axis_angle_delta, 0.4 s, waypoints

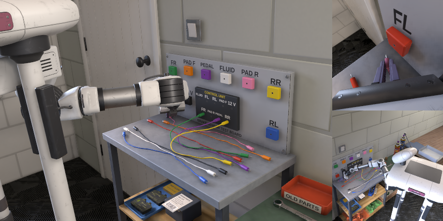R 901 -6 16, 53 47 -71, 66 -75 -1, 11. Camera -343 -784 572, 79 51 -34, 52 -85 -7

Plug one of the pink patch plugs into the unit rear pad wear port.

position: -1.6 0.7 2.4; rotation: -0.18 0.11 -0.98 1.8; gripper: 0.0
